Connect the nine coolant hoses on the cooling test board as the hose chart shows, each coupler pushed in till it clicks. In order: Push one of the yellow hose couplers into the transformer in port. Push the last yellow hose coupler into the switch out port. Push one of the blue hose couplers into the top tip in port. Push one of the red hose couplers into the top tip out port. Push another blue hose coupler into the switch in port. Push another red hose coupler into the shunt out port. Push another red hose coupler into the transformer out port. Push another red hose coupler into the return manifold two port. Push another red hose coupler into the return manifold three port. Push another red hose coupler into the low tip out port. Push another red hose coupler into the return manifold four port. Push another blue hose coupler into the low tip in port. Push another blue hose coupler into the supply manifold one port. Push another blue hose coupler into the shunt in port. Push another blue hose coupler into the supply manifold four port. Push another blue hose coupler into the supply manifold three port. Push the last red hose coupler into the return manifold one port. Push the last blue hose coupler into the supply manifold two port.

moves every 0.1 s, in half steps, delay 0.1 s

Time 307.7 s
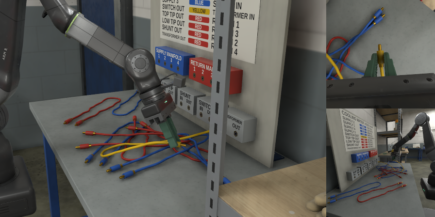C518 R510601486542590488474499403014e413493505

R502500619502438501500
R508498620502440501500
R520500618502444501500
R533502612503450499500
R550508602503460499500
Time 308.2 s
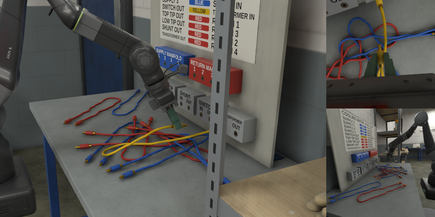C518 R514600518542590513530500405014e413493512

R561512589500470500500
R557518563500484500500
R544518535
R525508514
hold
